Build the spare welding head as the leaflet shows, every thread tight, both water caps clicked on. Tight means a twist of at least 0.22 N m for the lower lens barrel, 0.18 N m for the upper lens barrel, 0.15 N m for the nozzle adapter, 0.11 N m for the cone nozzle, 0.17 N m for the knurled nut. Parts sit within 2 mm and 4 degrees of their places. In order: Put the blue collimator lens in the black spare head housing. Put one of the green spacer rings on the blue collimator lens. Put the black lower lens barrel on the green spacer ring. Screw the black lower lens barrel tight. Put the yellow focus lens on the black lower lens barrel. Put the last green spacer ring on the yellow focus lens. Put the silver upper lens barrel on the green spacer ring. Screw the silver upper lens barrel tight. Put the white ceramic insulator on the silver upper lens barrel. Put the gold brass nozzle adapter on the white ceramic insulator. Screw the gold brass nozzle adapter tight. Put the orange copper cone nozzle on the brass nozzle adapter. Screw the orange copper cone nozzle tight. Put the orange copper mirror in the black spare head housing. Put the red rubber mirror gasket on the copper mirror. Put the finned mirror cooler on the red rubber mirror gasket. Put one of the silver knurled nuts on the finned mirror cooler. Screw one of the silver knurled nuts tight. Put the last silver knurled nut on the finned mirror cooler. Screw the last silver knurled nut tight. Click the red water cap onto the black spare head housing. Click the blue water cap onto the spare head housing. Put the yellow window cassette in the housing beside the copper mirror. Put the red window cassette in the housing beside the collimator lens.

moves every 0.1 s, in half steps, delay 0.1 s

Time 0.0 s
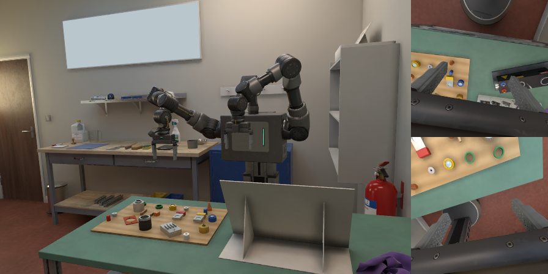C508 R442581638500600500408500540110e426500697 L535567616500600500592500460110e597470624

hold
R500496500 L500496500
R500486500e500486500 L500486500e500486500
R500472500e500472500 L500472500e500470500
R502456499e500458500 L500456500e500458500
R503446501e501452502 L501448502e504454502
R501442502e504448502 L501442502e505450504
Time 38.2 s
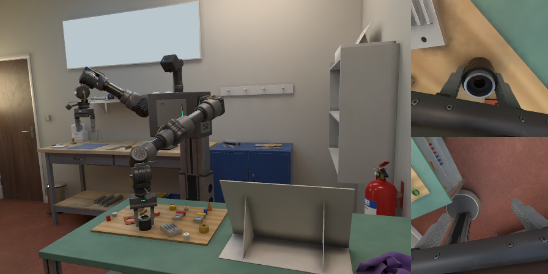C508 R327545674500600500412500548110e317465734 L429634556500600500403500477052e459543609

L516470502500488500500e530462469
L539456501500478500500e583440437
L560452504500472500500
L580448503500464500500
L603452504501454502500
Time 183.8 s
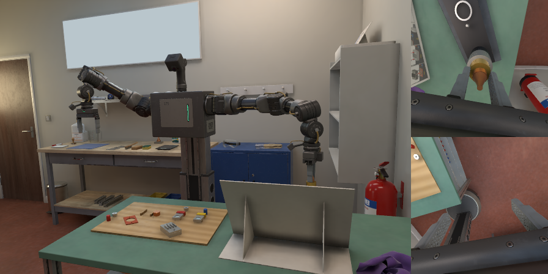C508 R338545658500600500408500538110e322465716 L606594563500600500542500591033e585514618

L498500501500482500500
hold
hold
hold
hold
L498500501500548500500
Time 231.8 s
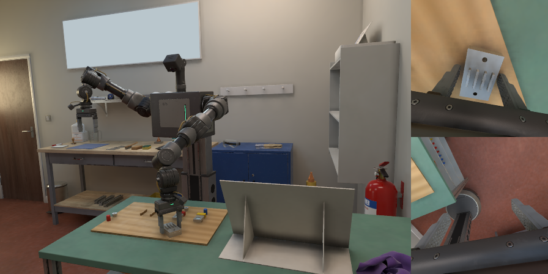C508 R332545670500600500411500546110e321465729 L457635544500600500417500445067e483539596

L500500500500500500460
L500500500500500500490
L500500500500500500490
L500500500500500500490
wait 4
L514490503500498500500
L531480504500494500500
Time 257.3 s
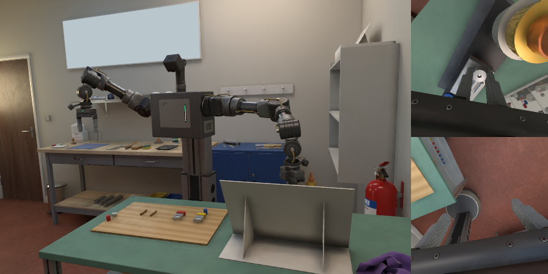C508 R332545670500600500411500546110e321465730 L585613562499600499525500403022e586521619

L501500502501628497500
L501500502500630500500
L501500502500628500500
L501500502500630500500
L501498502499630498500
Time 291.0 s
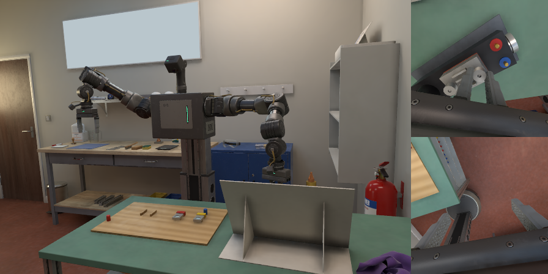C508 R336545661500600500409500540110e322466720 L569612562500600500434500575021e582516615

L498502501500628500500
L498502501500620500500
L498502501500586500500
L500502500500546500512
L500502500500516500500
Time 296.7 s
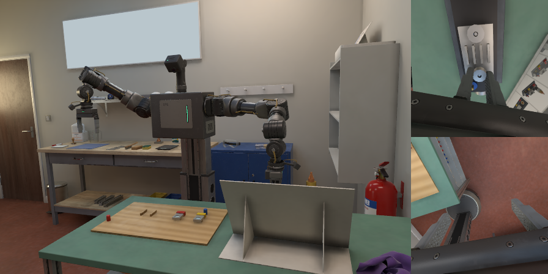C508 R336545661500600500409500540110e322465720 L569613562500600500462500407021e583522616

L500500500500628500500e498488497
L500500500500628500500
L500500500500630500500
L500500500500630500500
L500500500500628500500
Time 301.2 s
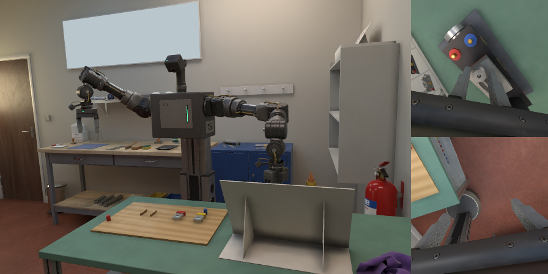C508 R336545661500600500409500540110e322465720 L569613562500600500572500569024e584526617

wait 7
L501498502
hold
hold
L501498502500548500500
L501498502500596500500
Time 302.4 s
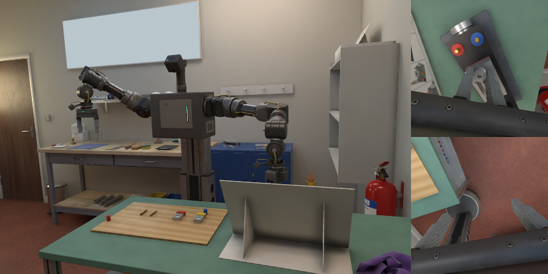C508 R336545661500600500409500540110e322465720 L569613562500600500562500578022e584527617

L501498502500626500500
L501498502500628500500e501488502
L501498502500632500500
L501498502500630500500
L501498502500630500500
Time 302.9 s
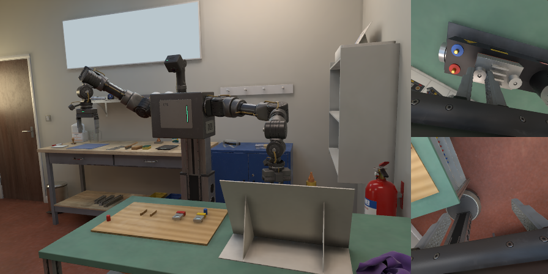C508 R336545661500600500409500540110e322465720 L569613562500600500600500495021e584525617

L501498502500630500500
L502498503500630500500e501488502
L502498503500630500500
L502498503500632500500
L501498502499630498500
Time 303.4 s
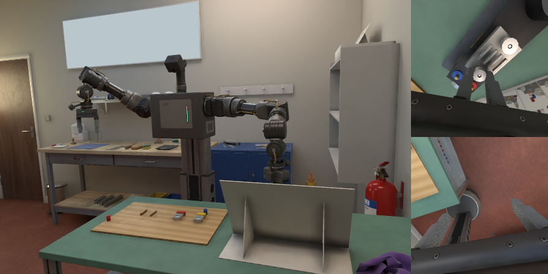C508 R336545661500600500409500540110e322465720 L569613562499600500541500409021e584523617

L501498502499630498500
L503498501499630498500e499488498
L503498501500630500500
L503498501499628498500
L503498501499630498500
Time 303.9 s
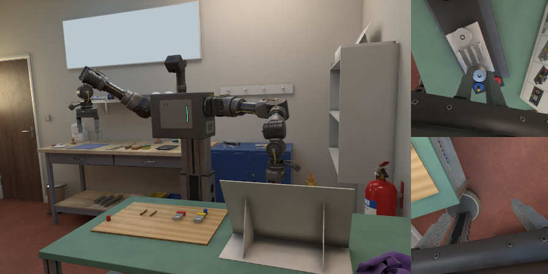C508 R336545661500600500409500540110e322466720 L569613562500600500438500422021e583521616

L503498501500630500500
L503498501500630500500e497486499
L503498501500630500500
L501498502500630500500
L501498502500630500500
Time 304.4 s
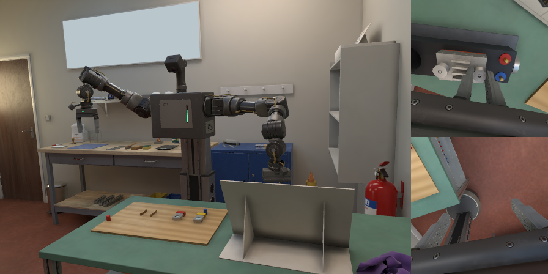C508 R336545661500600500409500540110e322465720 L569613562500600500402500519021e583519616

L501498502500632500500
L501498502500630500500
L501498502500630500500e498486497
L501498502500622500500
L501498502500586500500
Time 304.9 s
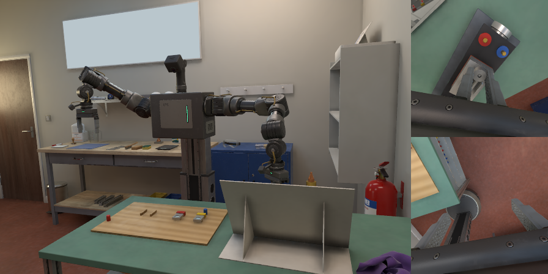C508 R336545661500600500409500540110e322465720 L569613562500600500473500596021e582517615

L501498502500546500512
hold
L501498502500504500500
hold
L500500500500492500500
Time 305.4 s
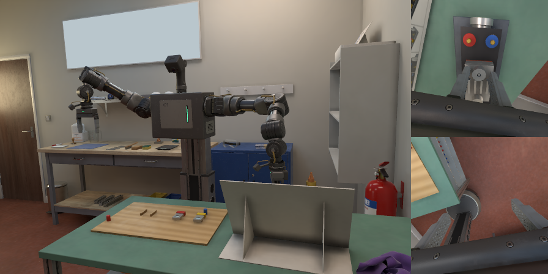C508 R336545661500600500409500540110e322466720 L569613562500600500514500599033e582516615

L499500498500450500500
L500500500500406500500
L500500500500378500500
L501500502500370500500e502506503
L500500500500370500500
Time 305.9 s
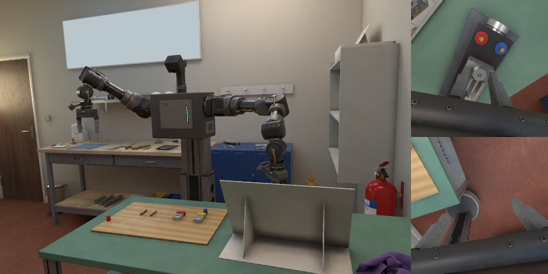C508 R336545661500600500409500540110e322466720 L569613562500600500463500593033e582518616

L500500500500370500500
L500500500500370500500
L500500500500370500500
L501500502500370500500
L500500500500370500500e501506502
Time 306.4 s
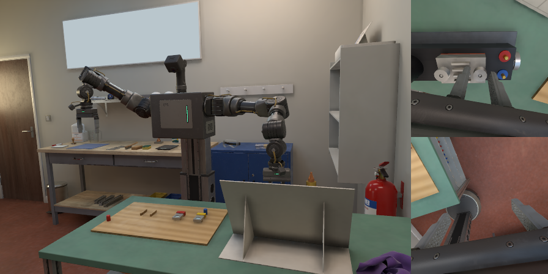C508 R336545661500600500409500540110e322465720 L569613562500600500400500510033e583520616

L500498500500370500500
L498498501500370500500
L499500503500370500500
L500500500500370500500
L500500500500370500500e499502498
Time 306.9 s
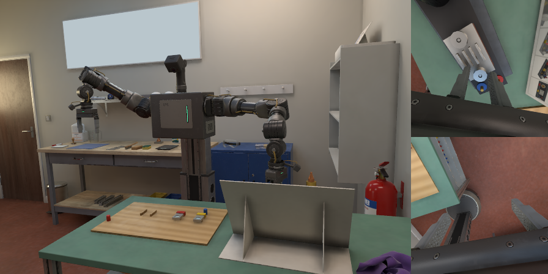C508 R336545661500600500409500540110e322465720 L569613562500600499446500416033e584522617

L500500500500370500500
L498500501500370500500
L498500501501370502500
L500500500500370500500
L500500500500376500466
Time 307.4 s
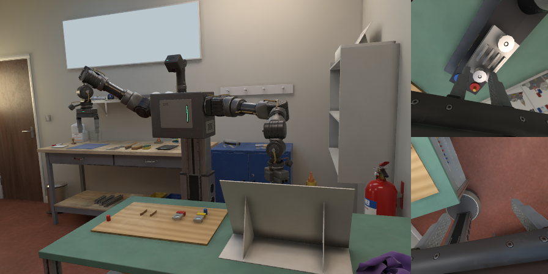C508 R336545661500600500409500540110e322465720 L569613562500600500550500413033e584523617

L500500500500410500500
L500500500500450500500
hold
hold
L500500500500500500500
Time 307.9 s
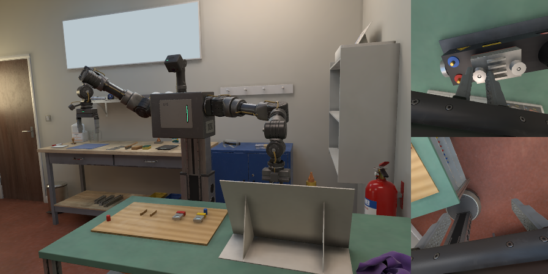C508 R336545661500600500409500540110e322465720 L569613562500600500592500461023e584525617

hold
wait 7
L500500500500544500500
L500500500500588500500e500488500
L500500500500616500500
L500500500500618500500
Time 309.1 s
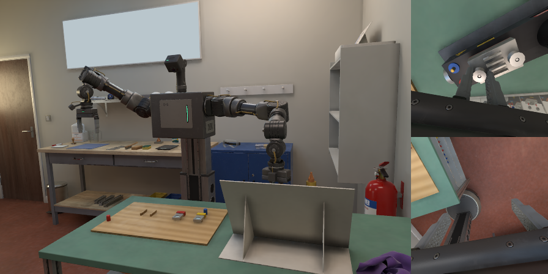C508 R336545661500600500409500540110e322465720 L569613562500600500572500431023e584524617

L500500500500620500500
L500500500500620500500
L500500500500620500500
L500500500500620500500
L498500501500618500500e498488497
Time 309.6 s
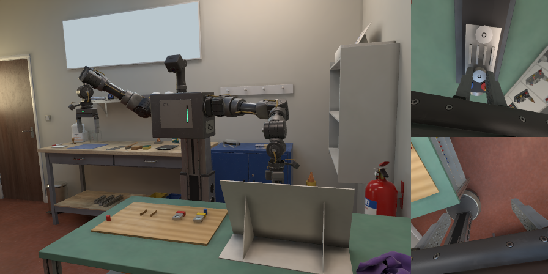C508 R336545661500600500409500540110e322465720 L569613562500600500481500402023e583523617

L498500501500618500500
L499500503500618500500
L499500503500618500500
L499500503500618500500
L499500503500620500500
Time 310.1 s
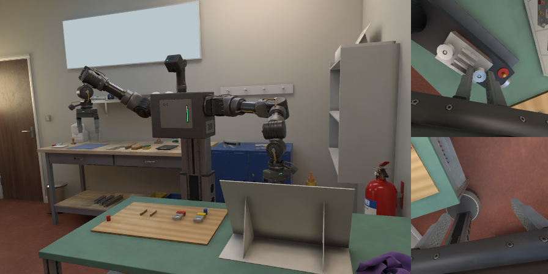C508 R336545661500600500409500540110e322465720 L569613561500600500407500463023e583521616

L499500503500618500500
L501500502500614500500e498488497
L501500502500594500500
L502500503500576500500
L501500502500562500500
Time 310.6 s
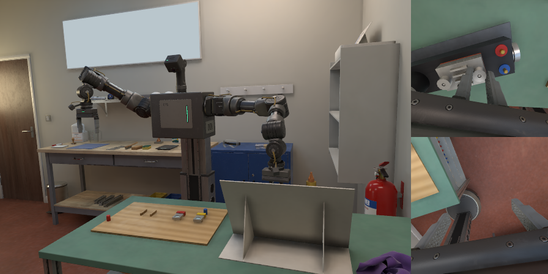C508 R336545661500600500409500540110e322465720 L569613562500600500413500550023e582519615

L500500500500554500500
L499500498500536500500
hold
L500500500
hold
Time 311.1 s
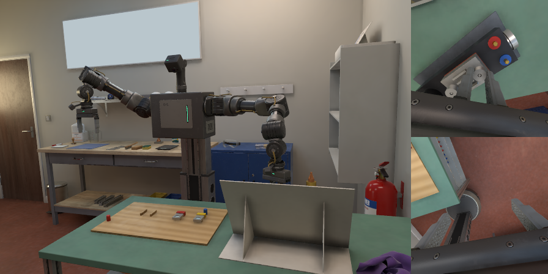C508 R336545661500600500409500540110e322465720 L569613562500600500433500574021e582518616

hold
L500500500500514500500
L500500500500526500500
L500500500500524500500
hold
hold
